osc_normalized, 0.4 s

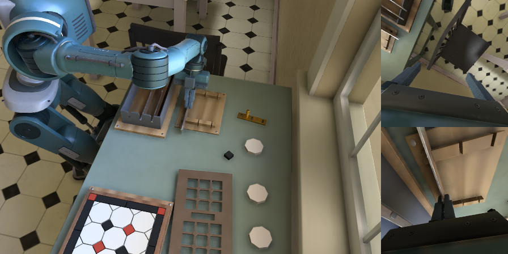R 454 -191 836, -11 -32 -94, 95 -32 0, 3. L 514 195 1063, 0 0 -100, 0 100 0, 110. Base. Camera 318 -991 1658, 12 64 -76, 99 -13 4

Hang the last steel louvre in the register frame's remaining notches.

[-0.002, -0.001, 0.128, 0.000, 0.000, 0.000, 1.00, 0.000, 0.000, 0.000, 0.000, 0.000, 0.000, -1.00, 0.000, 0.000, 0.000]
